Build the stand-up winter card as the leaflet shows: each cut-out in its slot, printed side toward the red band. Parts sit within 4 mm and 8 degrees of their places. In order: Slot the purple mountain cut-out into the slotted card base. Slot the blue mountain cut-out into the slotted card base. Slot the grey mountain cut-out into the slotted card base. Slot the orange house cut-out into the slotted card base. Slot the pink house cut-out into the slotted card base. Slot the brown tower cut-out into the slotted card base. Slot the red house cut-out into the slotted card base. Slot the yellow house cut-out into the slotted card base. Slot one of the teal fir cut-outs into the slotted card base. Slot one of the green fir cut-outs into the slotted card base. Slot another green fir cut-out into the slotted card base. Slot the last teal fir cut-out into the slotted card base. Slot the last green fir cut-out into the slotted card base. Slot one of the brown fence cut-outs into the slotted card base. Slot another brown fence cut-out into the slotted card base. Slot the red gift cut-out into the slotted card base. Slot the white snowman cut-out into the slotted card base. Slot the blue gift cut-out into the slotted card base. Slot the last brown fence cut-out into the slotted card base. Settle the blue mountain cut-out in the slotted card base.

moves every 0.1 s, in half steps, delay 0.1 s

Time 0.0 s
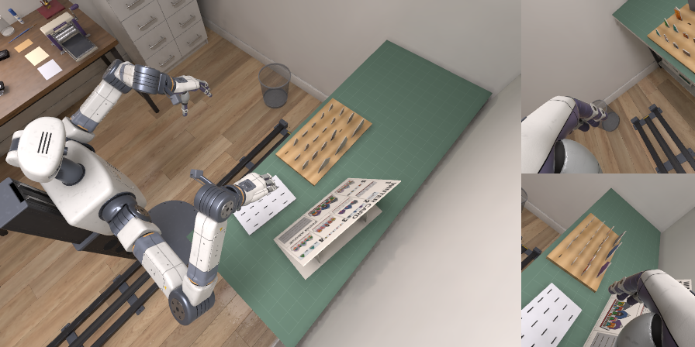C566 R478684314500600500570500571096t515488623i521606624m504606625r487607622l472604602e436691242 L427686404500600500430500429096t515512623i521394624m504394625r487393622l472396602e354677434

hold
R500494500 L500494500
R500480500e500480500 L500480500e500482500
R500466500e500466500 L500466500e500464500
R500458500e501460501 L500460500e500458503
R500468500e500468500 L500468500e499466501
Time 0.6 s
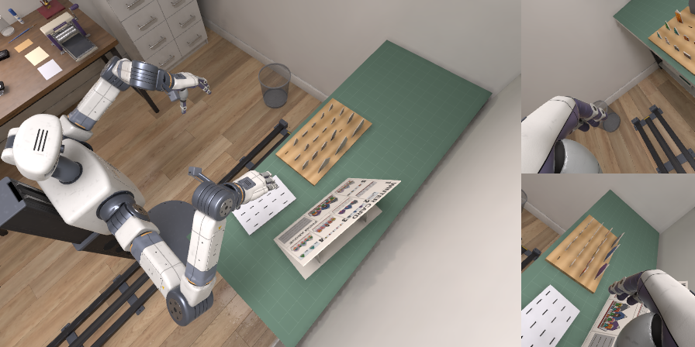C566 R478680314500600500570500571096t515488623i521606624m504606625r487607622l472604602e436688242 L427681404500600500430500429096t515512623i521394624m504394625r487393622l472396602e354674433

R500482500e500482500 L500482500e499480501
Le500494500
hold
hold
hold
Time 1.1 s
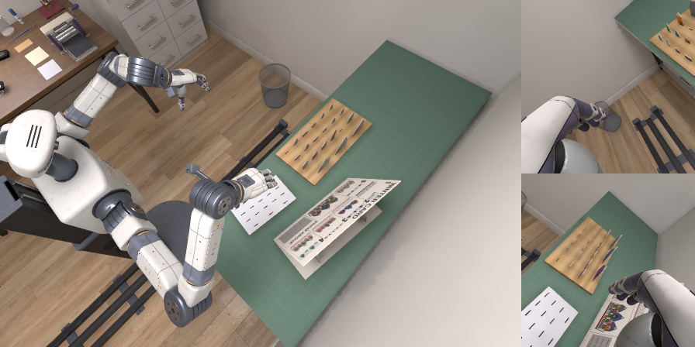C566 R478677314500600500570500571096t515488623i521606624m504606625r487607622l472604602e436684242 L427678404500600500430500429096t515512623i521394624m504394625r487393622l472396602e354670434

B501500498
B503500493
B507500484
B512500475
B516500465
B520501456
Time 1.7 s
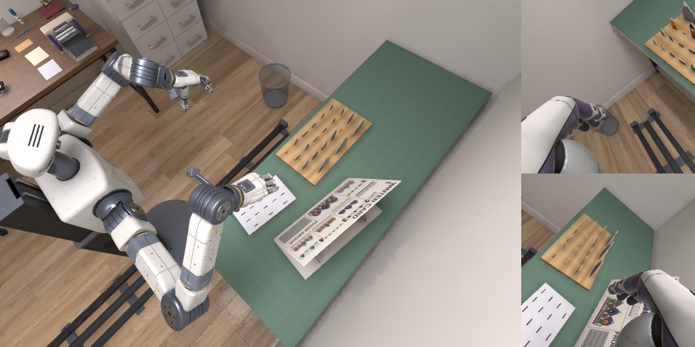C566 R479676310500600500573500568096t515488623i521606624m504606625r487607622l472604602e435684239 L432678401500600500427500431096t515512623i521394624m504394625r487393622l472396602e360670434

B524502449
B529503442
B532505435
B535507429
B537509424
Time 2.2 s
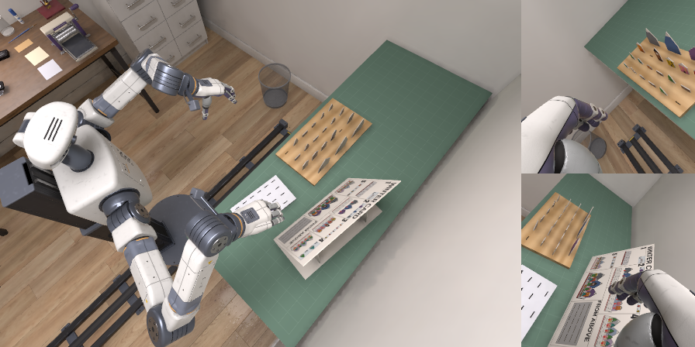C566 R482677290500600500585500553096t515488623i521606624m504606625r487607622l472604602e425684229 L453678389500600500415500447096t515512623i521394624m504394625r487393622l472396602e389669435

B539511420
B541514417
B541518415
B540521414
B539522414
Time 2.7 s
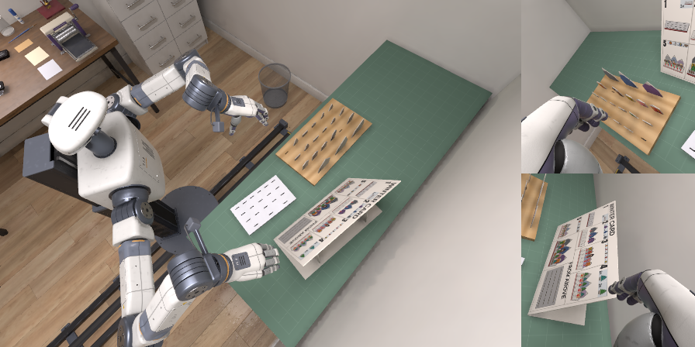C566 R478677264500600501596500527096t515488623i521606624m504606625r487607622l472604602e405684223 L478678368500600500404500473096t515512623i521394624m504394625r487393622l472396602e429669430

B537524415
B534526416
B531527419
B527527424
B524526429
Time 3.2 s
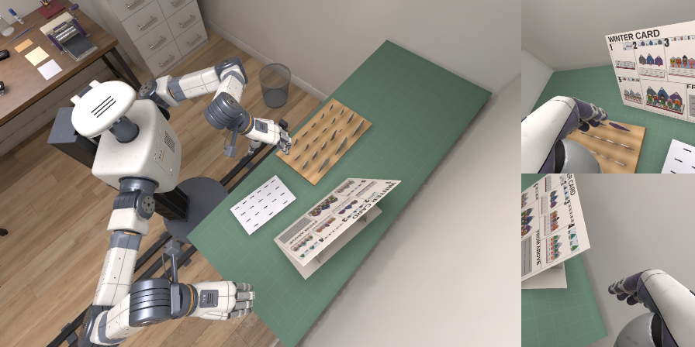C566 R461677246500600501600500497096t515488623i521606624m504606625r487607622l472604602e379684228 L492678345500600500400500503096t515512623i521394624m504394625r487393622l472396602e464669418

B520524435
B516522442
B513520449
B511517457
B508514466
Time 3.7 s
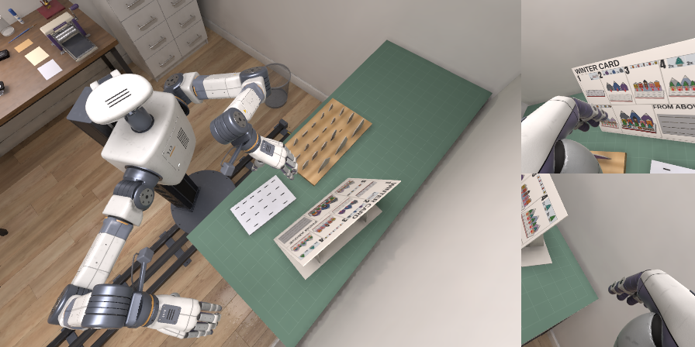C566 R442677239500600500597500474096t515488623i521606624m504606625r487607622l472604602e358684240 L494678328500600500403500525096t515512623i521394624m504394625r487393622l472396602e484669406

B505510475
B503506484
hold
hold
hold
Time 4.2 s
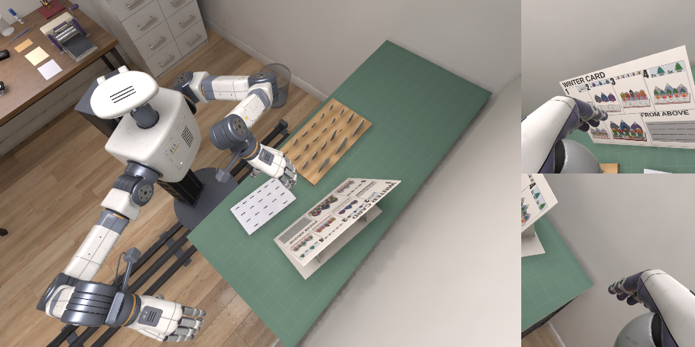C566 R434676238500600500594500467096t515488623i521606624m504606625r487607622l472604602e350684245 L493678322500600500406500533096t515512623i521394624m504394625r487393622l472396602e489669401

hold
hold
Lm500501500
Li498500500m500515500r500508501l500501501
Li496500500m500547485r500538496l502520507
Li495500500m501556465r502563471l505552499
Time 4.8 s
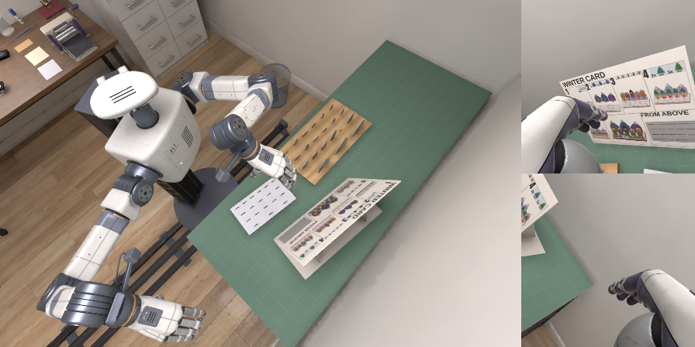C566 R434677238500600500594500467096t515488623i521606624m504606625r487607622l472604602e350684245 L493678322500600500406500533096t515512623i520394624m504402625r487398622l472397603e489670401

Lm502543453r502555450l507563472
Li498500500m502519463r502529451l505543452
Lr501506472
Ll500500481
Lr501499497
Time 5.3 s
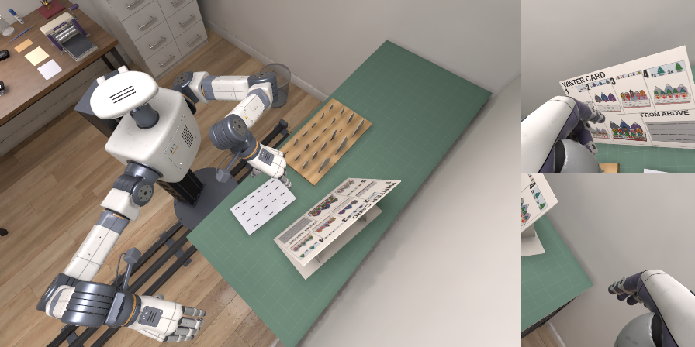C566 R434677238500600500594500467096t515488623i521606624m504606625r487607622l472604602e350683245 L494678322500600500406500533071t515512623i516395624m506456575r490460569l478461563e489669401

L510504507t500489501i499511501m500500499r500499498l501500498e504496516
L527512524499502499500e512488542
L551522545500504497500t500487501i500513501r500500499e519482578
L571528562499506496500t500488500i500513500e521484602
L583534570497508497500t500487500i500513500e522502606
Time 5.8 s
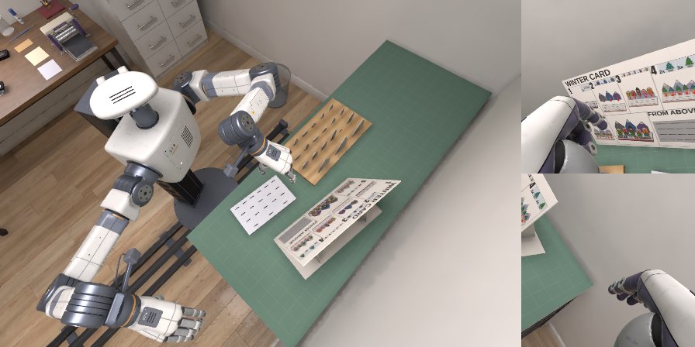C566 R434677238500600500594500467096t515488623i521606624m504606625r487607622l472604602e350684245 L500681328502600500406501535052t515500624i515408625m506456574r490460566l479461560e491668409

L586540573497510497500t500487500i500512500e525534597
L583546570497512497500t500488500i500512500e522546589
L581552569499514496500t500489500i500512500
L580556567499514496500t500491500i500512500
L578560566499516496500t500491500i500507500e509568573
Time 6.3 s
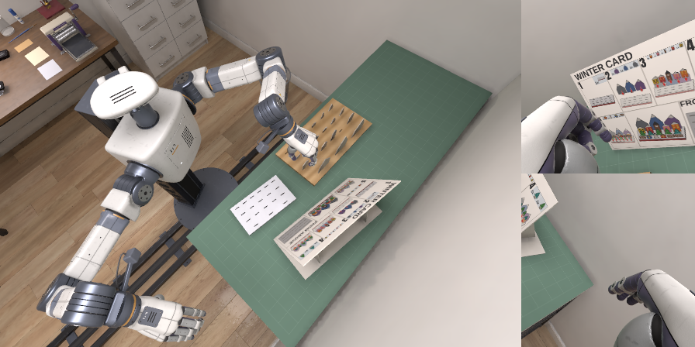C566 R434677238500600500594500467096t515488623i521606624m504606625r487607622l472604602e350684245 L521692345504600498410505544024t515481624i515428625m506457574r490460566l479461560e497674433

L577564564497518497500t500491500i500505500
L576566563497518497500t500498499i500505499l500500499
L573570560497520497500t501484495i502520494m500500498r500500498l500500498
L568576559497520497500t500494499i500506499m500499500r500500499l500500499
L557586550497518497500t502480494i503517494m500500498r500500498l500500498
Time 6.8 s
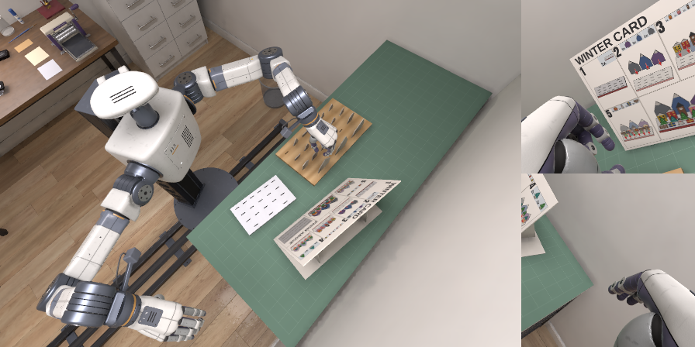C566 R434677238500600500594500467096t515488623i521606624m504606625r487607622l472604602e350684245 L540708360506600495418508557002t516468622i516444623m506457573r490460565l479461559e497690451

L544598538499514499500t500503502i499496502m500500501r500500501l500500501
L527598521499508499500t499507503i498491503e488544533
L513588510i498488504
L501560501m500500501
L500530500t500502500
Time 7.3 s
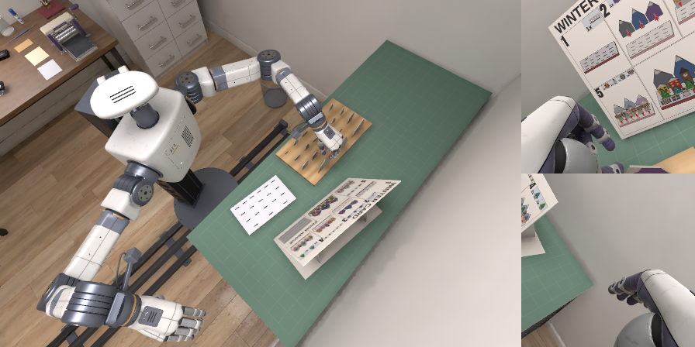C566 R434677238500600500594500467096t515488623i521606624m504606625r487607622l472604602e350684245 L548730367507600493424509564007t515470625i515438625m506456574r490460566l479461560e494702460

hold
L500500500
hold
L500504500
L500520503
L500538503501500499500
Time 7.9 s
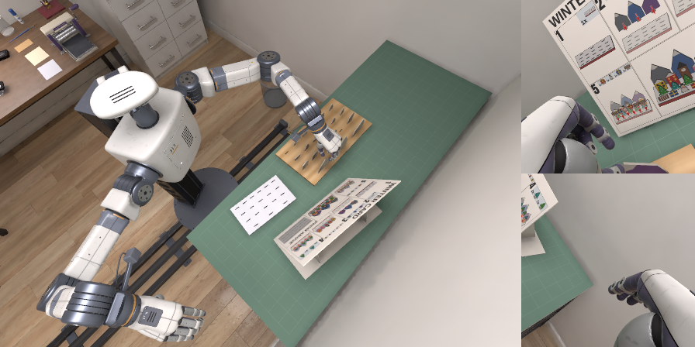C566 R434677238500600500594500467096t515488623i521606624m504606625r487607622l472604602e350684245 L548733367507600493424510564009t515471624i515437626m506456575r490460566l479461560e494704461

L500546503
L500542500t500494500i501506500
L500532500
L500520500i501506500
Lt500495500i500506500
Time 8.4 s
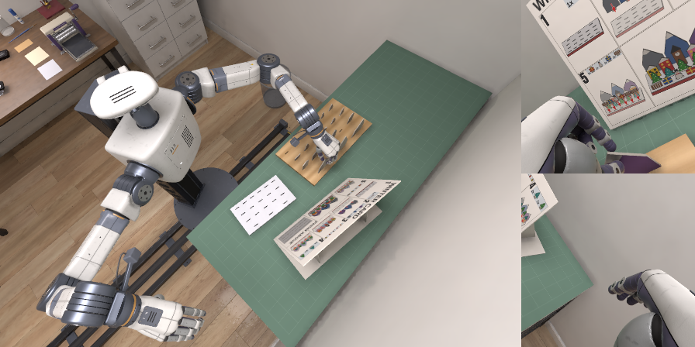C566 R434677238500600500594500467096t515488623i521606624m504606625r487607622l472604602e350684245 L548743367507600494424510564002t515466624i516441626m506456574r490460566l479461560e493708462

Lt500496500i500506500
Lt500495500i501506499
Lt500495500
L500492500t500498499i501504499
L500480500t501494498i501508498m500500498r500500499l500500499
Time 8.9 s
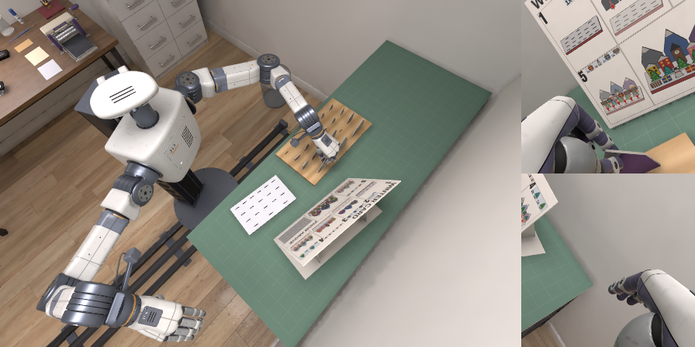C566 R434677238500600500594500467096t515488623i521606624m504606625r487607622l472604602e350684245 L548743368507600494424510564000t515462625i517447626m506456574r490460566l479461560e493709462

L501462499t501493497i502511497m500500497r500500497l501500497
L499454499t501492497i501509497m500500497
L499464499t501490497i501509497m500500497r500500497
Lm500500497r500500497l501500497
Lt501491497m500500497
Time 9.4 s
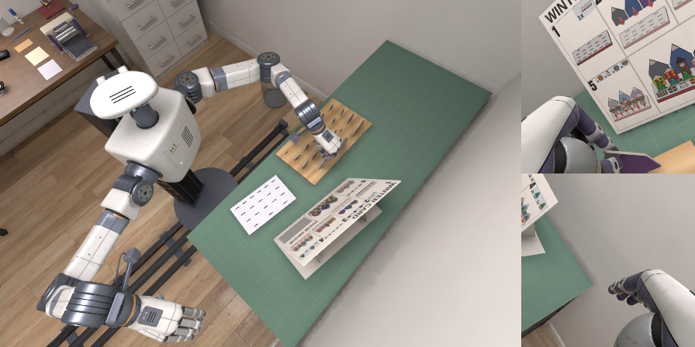C566 R434677238500600500594500467096t515488623i521606624m504606625r487607622l472604602e350684245 L547735367507600494424510564000t515462624i517449626m506456571r490460563l479461557e493706461

Lm500500497r500500497
Li501508497m500500497r500500497l500499498
L494494494
L481482485500502500500m500500497r500499498l500499498
L460478466e507486484
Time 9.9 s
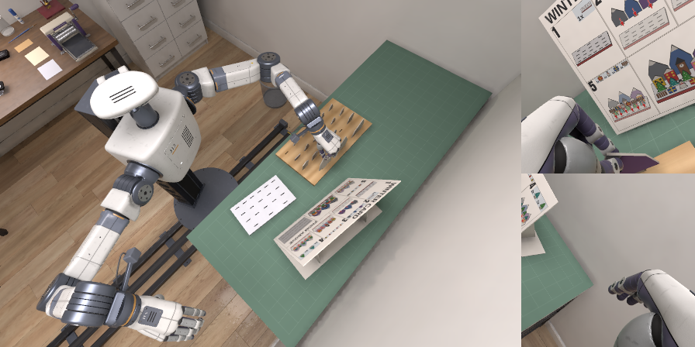C566 R434677238500600500594500467096t515488623i521606624m504606625r487607622l472604602e350684245 L547735367507600494424510564000t515463625i517450625m506456566r491460559l479460553e494705461

L436486448500502500500i501505499m500499498r499499499l500499499e510488476
L417496433501504501500e512494465
L412502427501504501500e514498457
L413500429501504501500t502489497i501507498r500499499
L413500429
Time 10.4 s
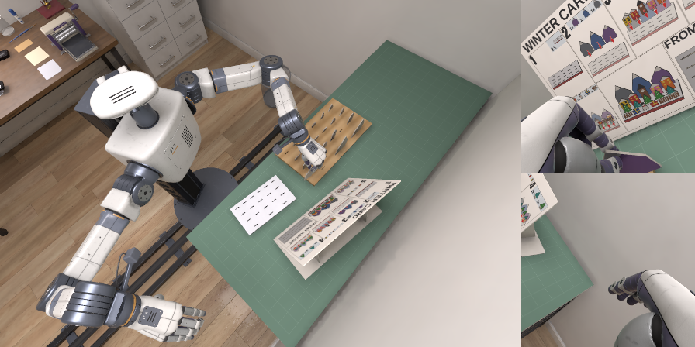C566 R434677238500600500594500467096t515488623i521606624m504606625r487607622l472604602e350683245 L530732353507600494425509566000t515462624i517448626m506455564r490459557l479459552e496703454

L412500430501504501500
L412500427500504500500
L413500429500504500500
L413500429500504500500e506494425
L412500430501504501500e502490415
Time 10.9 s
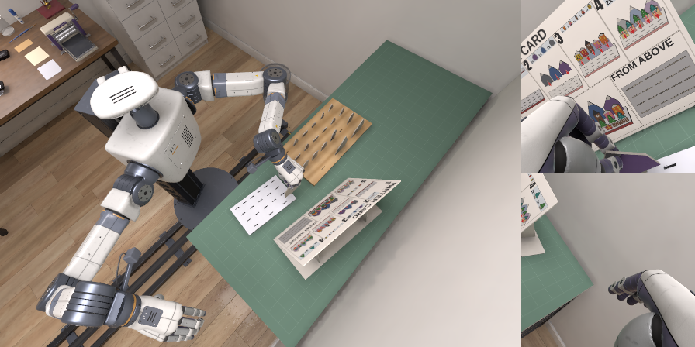C566 R434677238500600500594500467096t515488623i521606624m504606625r487607622l472604602e350683245 L508732335507600494427509568000t515462625i517449626m506455564r490458557l479459552e499704438

L410500429501504501500e498490411
L413500429500504500500
L413502429500504500500
L413502429500504500500
L413500429500504500500
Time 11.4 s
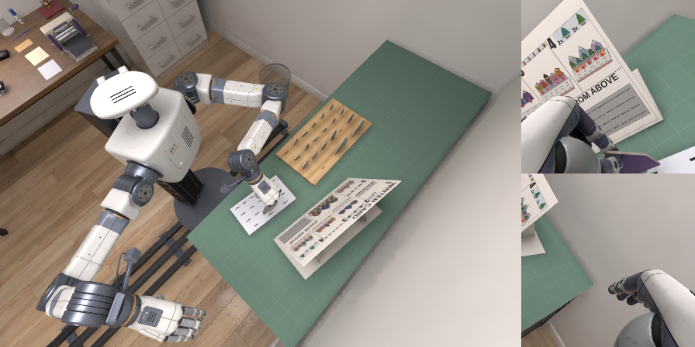C566 R434677238500600500594500467096t515488623i521606624m504606625r487607622l472604602e350683245 L486732318506600495430508571000t515462625i517449626m506455564r490458557l479459552e498702416

L426508438
L449524458500502500500e483504449
L473530479
L490518493
hold
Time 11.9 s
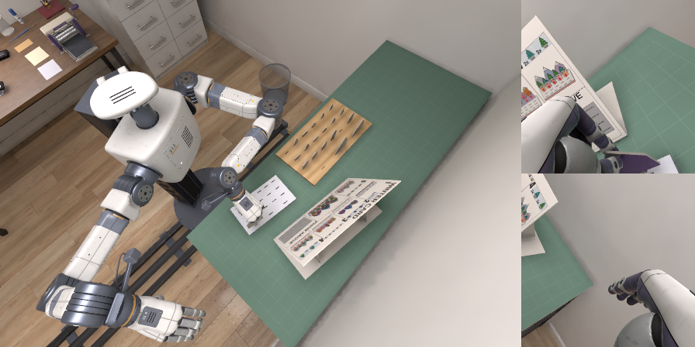C566 R434677238500600500594500467096t515488623i521606624m504606625r487607622l472604602e350683245 L473736307506600495431508572000t515462625i517449626m506455564r490458557l479459552e493702400

hold
hold
L500512500501498501500
L500522497503498503500
L500522497503498503500
L501512499
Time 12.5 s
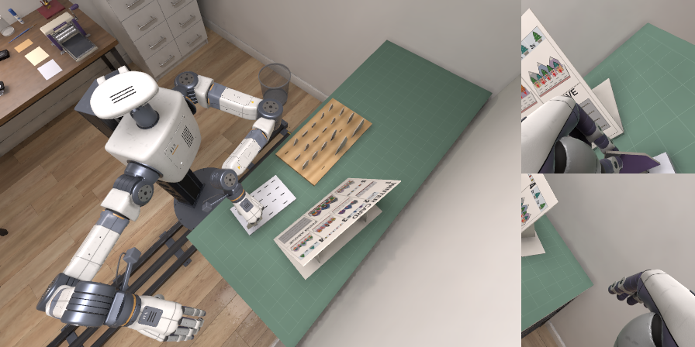C566 R434677238500600500594500467096t515488623i521606624m504606625r487607622l472604602e350683245 L472739306505600496430506571000t515462625i517449626m506455564r490458557l479459552e493704399

L503510500
L504512501
L503514500
L500514500
L497510500
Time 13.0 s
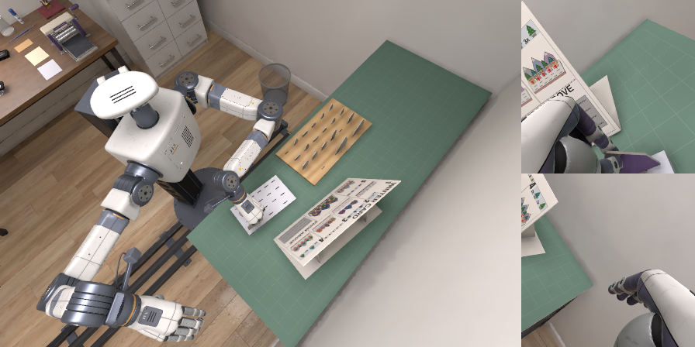C566 R434677238500600500594500467096t515488623i521606624m504606625r487607622l472604602e350683245 L473742306505600496430506571000t515462625i517449626m506455564r490458557l479459552e493706399

hold
L500500500
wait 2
L500502500t501495499i500504499
Lt499500500i500499500
Lt500502500i500498501
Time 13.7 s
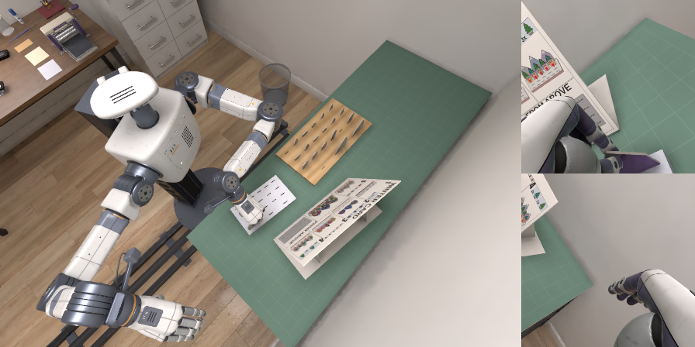C566 R434677238500600500594500467096t515488623i521606624m504606625r487607622l472604602e350683245 L473743306505600496430506571000t515462625i517449626m506455564r490458557l479459552e493707399

Lt500504500i499495501
hold
hold
Lt500499500i500497500m500501504r500502503l500502502
Li500498499m500500504r500501506l500502505
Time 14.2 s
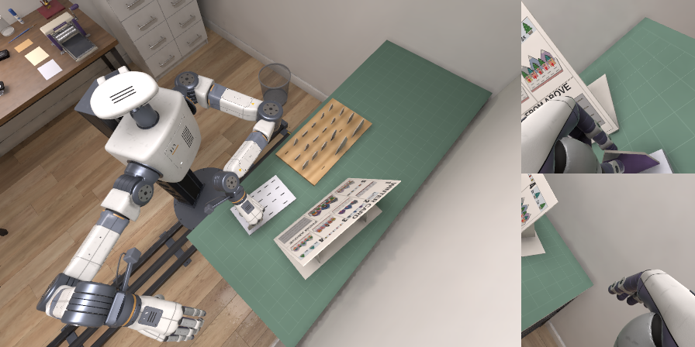C566 R434677238500600500594500467096t515488623i521606624m504606625r487607622l472604602e350684245 L473743306505600496430506571001t515466625i516444627m506455564r490458557l479459552e492707399

Lt500501499i499496499m500500505r500501506
L499496501i499496499m500499504
L499482501t500502500m500500502r500500502l501500502
L497460503m500500502r500500502
L500442503m500500502r500500502l500500502
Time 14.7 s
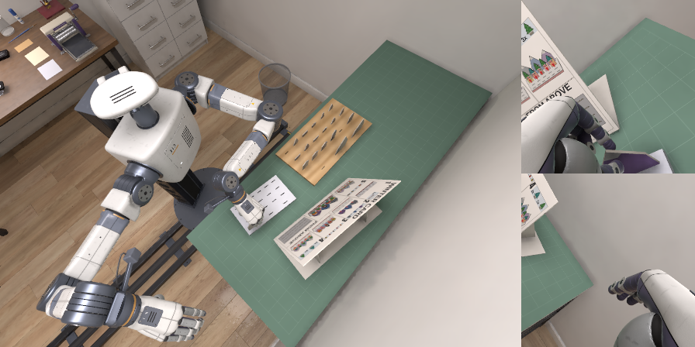C566 R434677238500600500594500467096t515488623i521606624m504606625r487607622l472604602e350683245 L473742307505600496430506571004t515467624i516440625m506455570r490460563l478461557e493706399

L501434504r500500502l500500502e504458501
L520438517m500500502
L546444539500498500500
L570462560m500501501
L583478570500498500500m500501501
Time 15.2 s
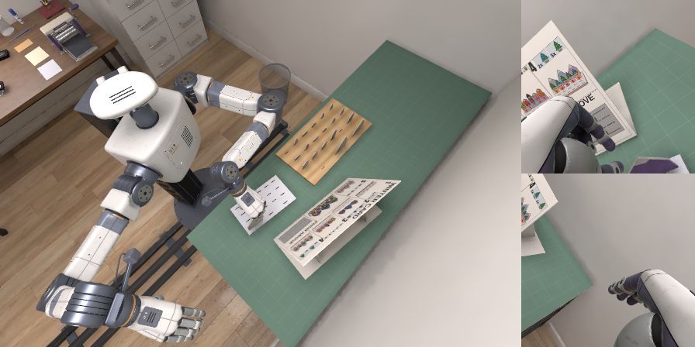C566 R434677238500600500594500467096t515488623i521606624m504606625r487607622l472604602e350684245 L476728310505600496430506571005t515467625i515439625m506455573r490460566l479461559e494698403

L587494574500498500500
L587500574499498499500
L587502574499496499500e511508597
L587502574
L587500574500498500500
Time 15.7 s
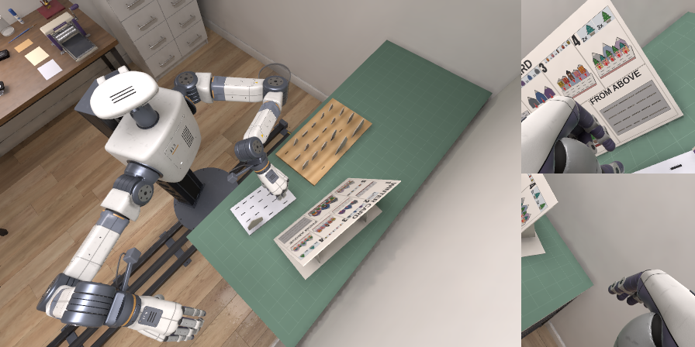C566 R434677238500600500594500467096t515488623i521606624m504606625r487607622l472604602e350684245 L497725328506600495428507569004t515467625i515439625m507456574r490460566l479461560e499700426

L587500574500498500500
L587500574
L587500574500498500500
L587500574499496499500e487502574
L588500576
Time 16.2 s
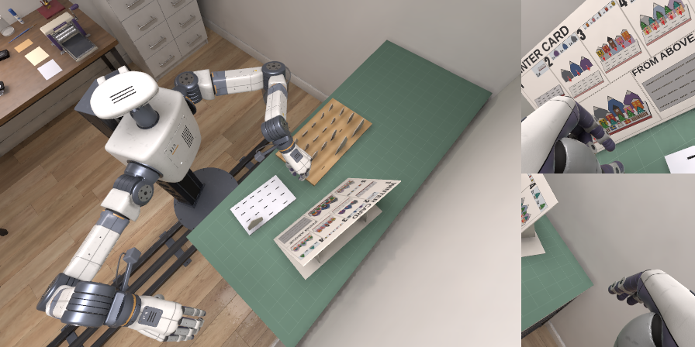C566 R434677238500600500594500467096t515488623i521606624m504606625r487607622l472604602e350684245 L519725346506600495427507568004t515467625i515439625m507456574r490460566l479461560e498702446

L587500574
L588500573499498501500
L588500573
L587500574499496499500
L587500574
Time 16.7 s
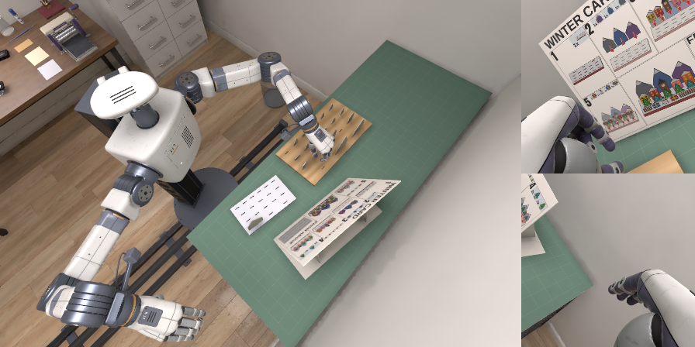C566 R434677238500600500594500467096t515488623i521606624m504606625r487607622l472604602e350684245 L541725365506600494426508566004t515467625i515439625m507456574r490460566l479461560e494703459

L587500574499496499500e492496523
L588500576e493492518
L587500574
L574506564500498497500
L556518546
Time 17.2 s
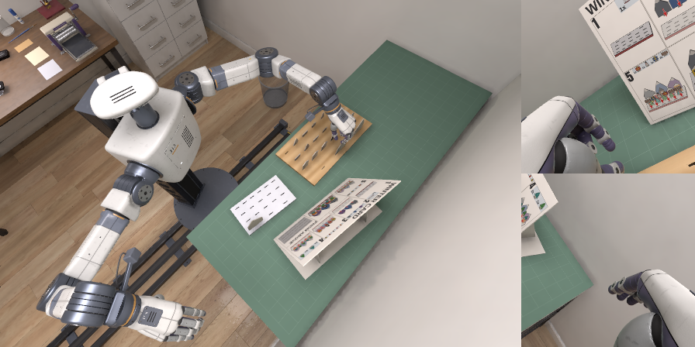C566 R434677238500600500594500467096t515488623i521606624m504606625r487607622l472604602e350683245 L562725383506600494424509565004t515467625i515439625m507456574r490460566l479461560e492702465

L533520527
L514512511500498500500
L503504503
hold
hold
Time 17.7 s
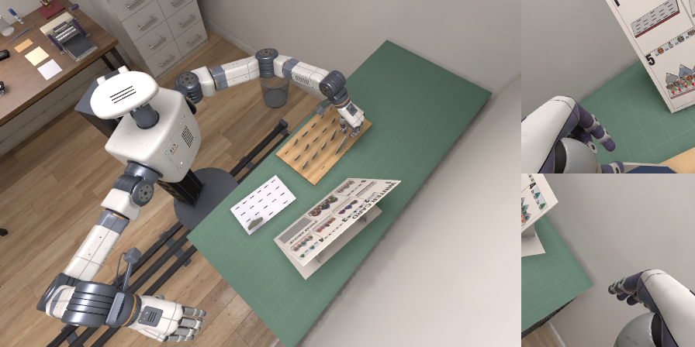C566 R434677238500600500594500467096t515488623i521606624m504606625r487607622l472604602e350684245 L570728390507600494424509564004t515467625i515439625m507456574r490460566l479461560e492703465

L500518500
L500536500
L499548501
L501542501t500494500i500504501
L501534501
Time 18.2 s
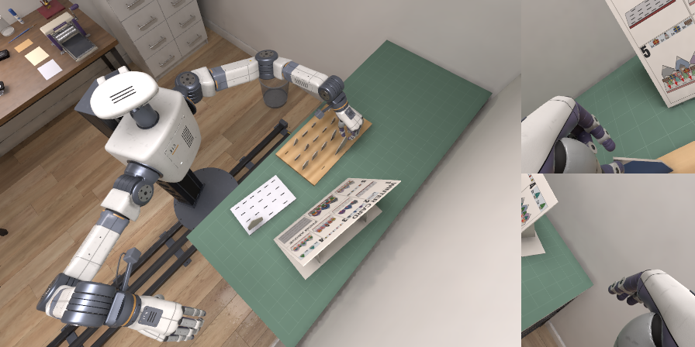C566 R434677238500600500594500467096t515488623i521606624m504606625r487607622l472604602e350683245 L570735390507600494423509564004t515467625i515439625m507456574r490460566l479461560e492706465

L500520500t500494500i501505500
Lt500494499i501508499
Lt501497499i501505499
Lt501493497i501509497m500500498r500500498l500500498
Lt501492497i502509497m500500497r500500497l501500497
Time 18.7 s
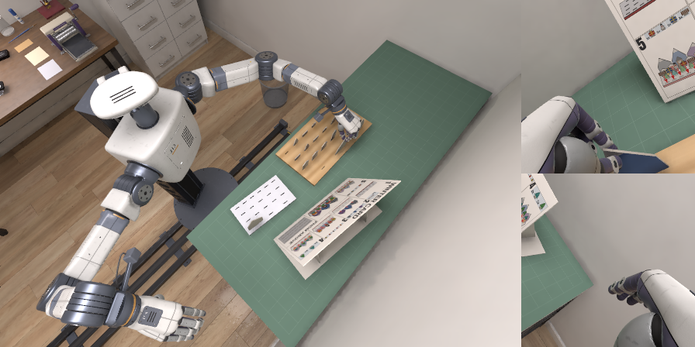C566 R434677238500600500594500467096t515488623i521606624m504606625r487607622l472604602e350683245 L570739390507600494423509564000t515461625i516446626m506456574r490460566l479461559e491708466

L500490500t500491497m500500497
L500480500m500500497r500500497l501499497
L500462500m500500497r500500497
L500456500t501492498m500500497l500500498
L500464500m500500497r500500497l500500498
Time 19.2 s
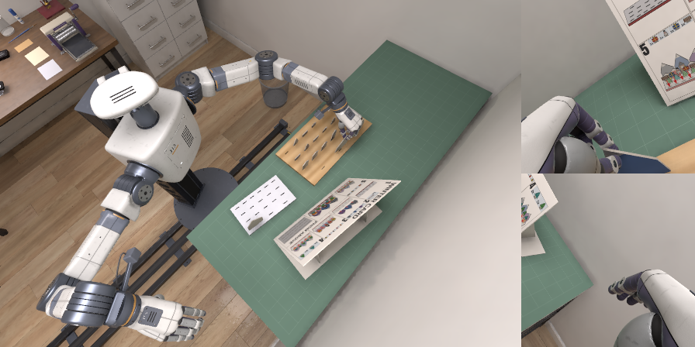C566 R434677238500600500594500467096t515488623i521606624m504606625r487607622l472604602e350683245 L570734390507600494424510564000t515460624i517446626m507456569r490460561l479460555e492707465

hold
Lm500500497r500499497l500499498
hold
hold
L489490489m500499498r499499499l500499499e499488504
L473480476e500486503
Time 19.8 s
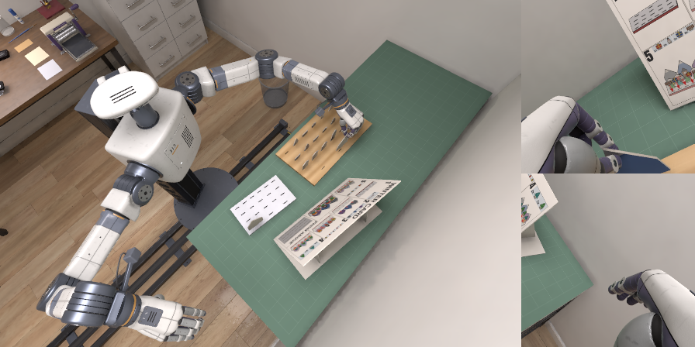C566 R434677238500600500594500467096t515488623i521606624m504606625r487607622l472604602e350683245 L570730390507600494424509564000t515460624i517446626m507456565r490459558l479460552e492705465

L447480454499502499500
L429492438
L417500427500502500500
L416500426500502500500
L416500426
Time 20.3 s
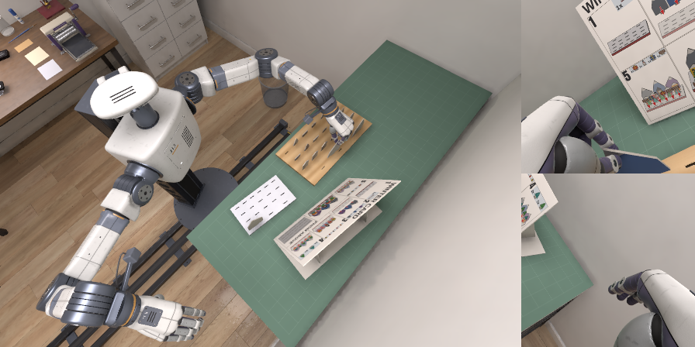C566 R434676238500600500594500467096t515488623i521606624m504606625r487607622l472604602e350683245 L557727379508599493424510564000t515460624i517446626m507455564r490458557l478459552e492704465

L416500426500502500500e510498476
L416500426500502500500e512498467
L416498426499504499500e514496460
L416500426e514502457
L416500426e515498450
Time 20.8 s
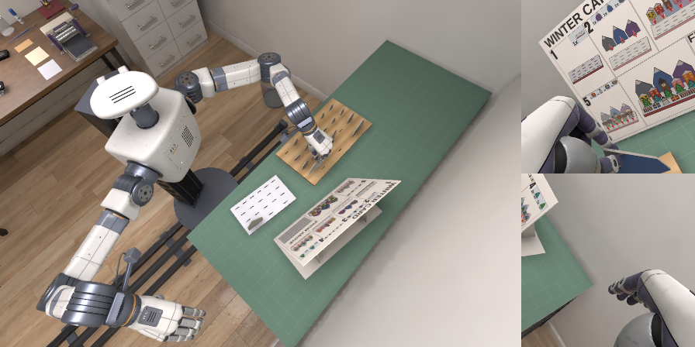C566 R434677238500600500594500467096t515488623i521606624m504606625r487607622l472604602e350683245 L536728360508599493425511566000t515460624i517446626m507455564r490458557l478459552e495704458

L414500424499502501500t502492497r500499499
L416500426
L416500426500502500500
L414500427500502500500
L413500426499504499500
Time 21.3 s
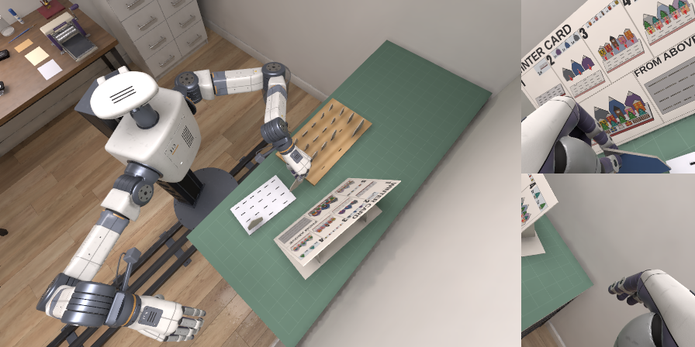C566 R434677238500600500594500467096t515488623i521606624m504606625r487607622l472604602e350683245 L516728342508599492426512567000t515460624i517446626m507455564r490458556l478459552e498704443

L416500426e503494417
L417500427e499488412
L420502430500502500500e495492414
L439518445e494502435
L462532468
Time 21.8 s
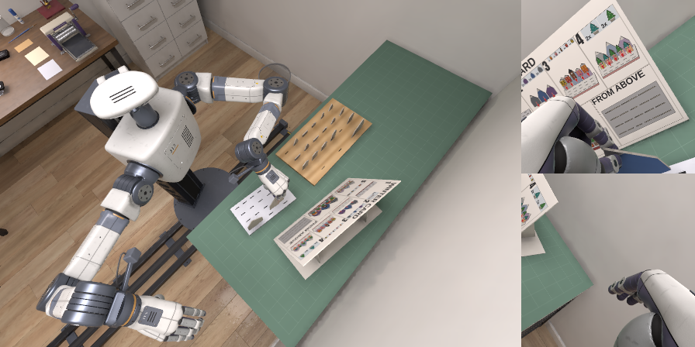C566 R434676238500600500594500467096t515488623i521606624m504606625r487607622l472604602e350683245 L495728324509599491428513568000t515460624i517446626m507455564r490458556l478459552e499702422

L484526487
hold
hold
hold
L500512500499502499500
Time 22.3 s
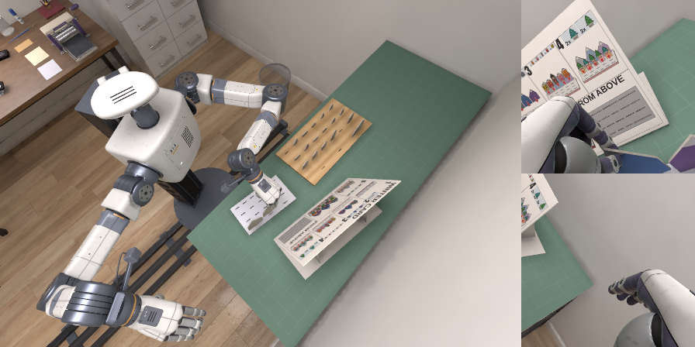C566 R434676238500600500594500467096t515488623i521606624m504606625r487607622l472604602e350683246 L490732320509599491428513568000t516460624i517446626m507455564r490458556l478459552e498704417

L499522501497504497500
L499524501
L499516501
L503510500
L504510499
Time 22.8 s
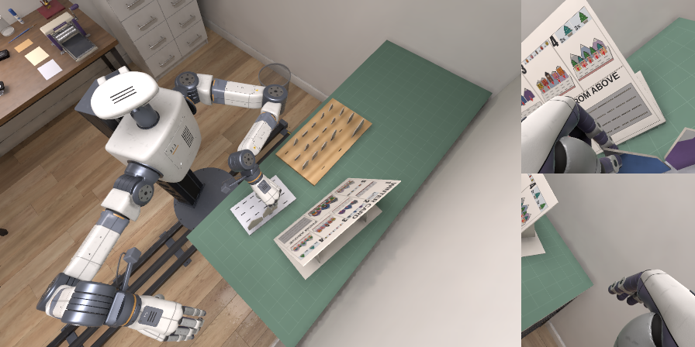C566 R434676238500600500594500467096t515488623i521606624m504606625r487607622l472604602e350683245 L489736320510599489429514569000t516460624i517446626m507455564r490458556l478459552e498707418

L503514500
L500516500
hold
hold
L500500500501500499500
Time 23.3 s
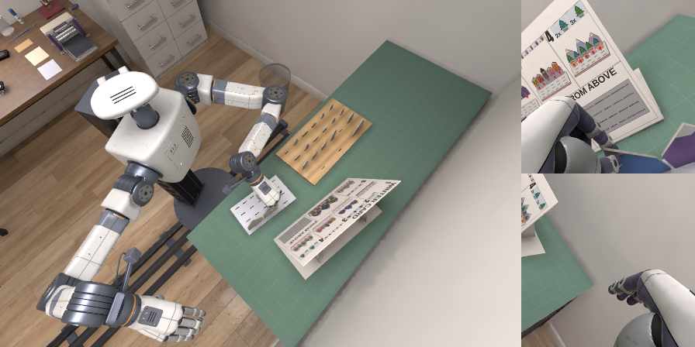C566 R434677238500600500594500467096t515488623i521606624m504606625r487607622l472604602e350683245 L490739320510599489429514569000t516460624i517446626m507455564r490458556l478459552e498709419

hold
hold
L500502500t501496499i500504499
Lt500501500i500501500
Lt500502500i500498500
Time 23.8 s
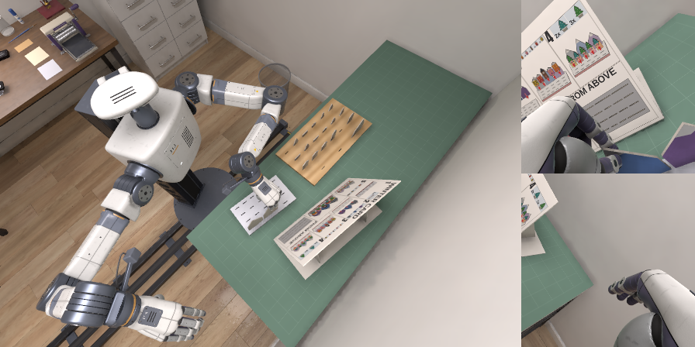C566 R434677238500600500594500467096t515488623i521606624m504606625r487607622l472604602e350683245 L490739320510599490429514569000t516460624i517446626m507455564r490458556l478459552e498709419

Lt500504500i500497500
hold
hold
Li500498500m500501504r500501504l500501503
Lt500503500i499496499m500500504
